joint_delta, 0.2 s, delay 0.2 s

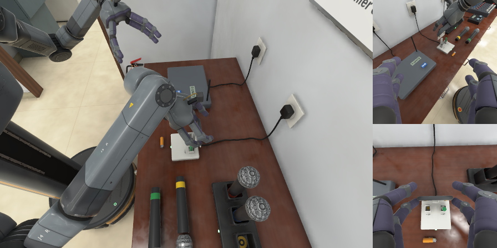R joints 51 30 -45 97 -148 88 -48, 738 -70 1007, 58 0 -81, 0 -100 0, 80, tips 22 -50 176, 22 49 176, -22 51 176, -22 -50 176. L joints -5 38 28 125 -97 87 -126, 528 249 1125, 51 -61 -61, -77 -63 -2, 151, tips 22 88 176, 22 -88 176, -22 -88 176, -22 88 176. Torso joints 666. Camera 661 -380 1517, 4 54 -84, 100 -9 -1

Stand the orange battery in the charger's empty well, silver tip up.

R491504509523497513503501t500500500i500501500m500499500r500500500 L499500500500500500499500
